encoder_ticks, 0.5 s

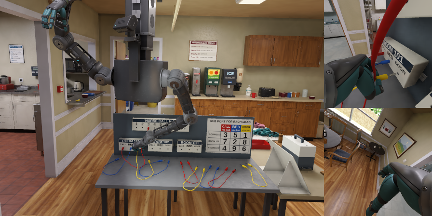R joints 152 44 -101 81 -73 99 -143, 470 -253 955, 0 0 -100, 100 0 0, 96, tips 15 -12 123, 21 106 124, 4 106 125, -13 107 122. L joints -36 19 -73 86 8 -21 -10, -228 -99 85, -48 -13 -87, -25 97 -1, 3, tips 18 -33 107, 19 -57 109, 6 -45 63, -10 -43 55. Torso joints 628. Base. Camera 1507 545 812, -95 -25 -19, -26 97 3
3773,2545,895,2967,1212,3170,417,96,15,-12,123,21,106,124,4,106,125,-13,107,122,1642,2264,1219,3022,2138,1805,1938,3,18,-33,107,19,-57,109,6,-45,63,-10,-43,55,628,0,0,2048

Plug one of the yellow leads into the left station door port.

3773,2545,895,2968,1212,3170,417,96,15,-12,123,21,106,124,4,106,125,-13,107,122,1632,2259,1228,3008,2130,1822,1941,0,19,-48,99,21,-42,100,7,-45,63,-10,-42,56,628,0,0,2048
